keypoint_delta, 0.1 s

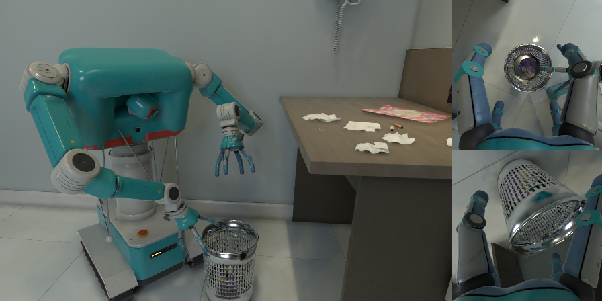R -92 617 888, 47 87 15, 83 -50 26, 126, tips 0 -73 123, 96 0 109, 0 73 123, -94 0 111. L 29 391 947, 9 90 -43, -43 -35 -83, 122, tips 0 68 123, 68 0 123, 0 -68 123, -68 0 123. Camera 898, 0 31 95, 100 0 0

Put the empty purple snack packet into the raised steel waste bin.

R486453495500499501500499501t500499500i500500500m500500500r498500498 L500500500498498496502501504t500500500i500500500m500500500r499500500
